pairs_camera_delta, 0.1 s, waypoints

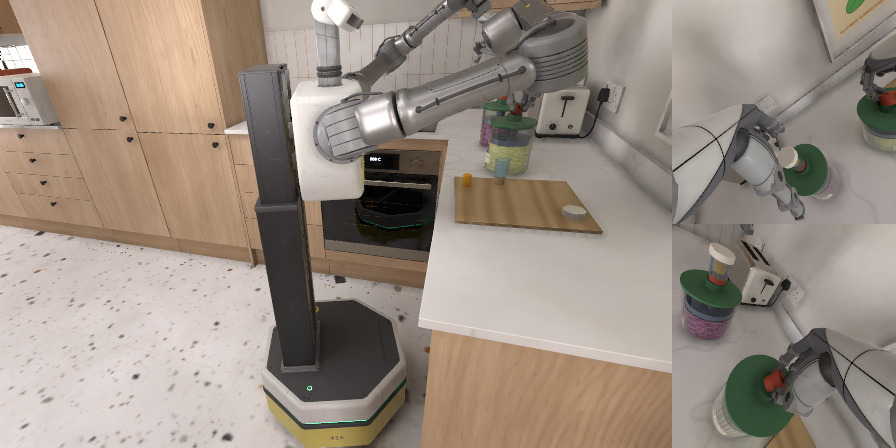R 532 -342 1028, 9 88 47, 95 -21 22, 20, tips 16 33 133, 27 73 136, 5 66 134, -11 47 60. L 544 -561 1196, 6 88 47, -95 -10 30, 104, tips 9 10 133, 25 -112 135, 6 -113 135, -11 -113 131. Base. Camera 1311, -6 -88 -47

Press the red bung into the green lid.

R: position x=-1 y=+19 z=+16 rotation rx=-0.3 ry=-0.9 rz=+0.7 grip=-15 thumb thumb_x=+6 thumb_y=+42 thumb_z=-21 index index_x=-6 index_y=-29 index_z=-11 middle middle_x=+1 middle_y=-19 middle_z=-9 ring ring_x=+0 ring_y=-1 ring_z=+0 | L: position x=+2 y=+0 z=+3 rotation rx=-0.1 ry=-0.3 rz=-0.1 | base forward=+0 left=+0 turn_left=+0.0
